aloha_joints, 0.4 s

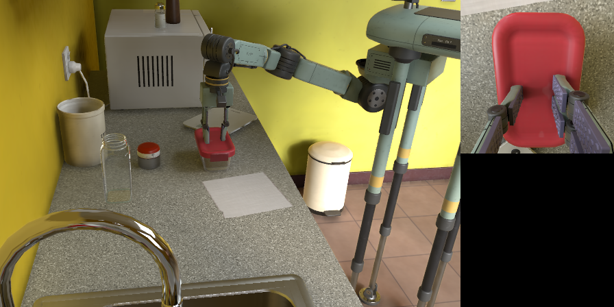R joints -45 110 -85 48 -79 106 -42, 435 611 82, 1 1 -100, 66 75 2, 35. Torso joints 584. Camera -315 1574 647, 52 -72 -46, -80 -60 4
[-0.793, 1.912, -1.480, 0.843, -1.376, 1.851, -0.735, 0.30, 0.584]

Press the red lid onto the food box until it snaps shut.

[-0.828, 1.929, -1.489, 0.776, -1.374, 1.885, -0.766, 0.33, 0.583]
